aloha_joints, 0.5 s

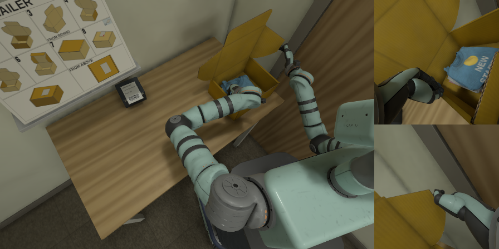R joints 21 13 4 104 12 -40 107, 619 -256 227, 80 58 -12, 59 -81 -1, 0, tips 41 73 62, 18 67 105, 3 69 105. L joints 66 26 -67 105 61 -112 118, 479 -9 132, 8 2 -100, -100 4 -7, 0, tips 12 -40 102, 19 -44 105, 4 -41 105. Torso joints 267. Base. Camera 66 353 897, 40 -14 -91, -28 -96 3
[1.150, 0.455, -1.166, 1.840, 1.061, -1.962, 2.061, 0.00, 0.012, -0.040, 0.102, 0.019, -0.044, 0.105, 0.004, -0.041, 0.105, 0.364, 0.221, 0.066, 1.808, 0.202, -0.702, 1.870, 0.00, 0.041, 0.073, 0.062, 0.018, 0.067, 0.105, 0.003, 0.069, 0.105, 0.267, 0.000, 0.000, 0.000]

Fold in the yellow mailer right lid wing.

[1.147, 0.454, -1.171, 1.834, 1.053, -1.953, 2.056, 0.00, 0.014, -0.045, 0.101, 0.017, -0.037, 0.102, 0.004, -0.038, 0.103, 0.340, 0.226, 0.049, 1.851, 0.225, -0.718, 1.864, 0.00, 0.041, 0.072, 0.062, 0.017, 0.068, 0.105, 0.004, 0.064, 0.104, 0.267, 0.000, 0.000, 0.000]
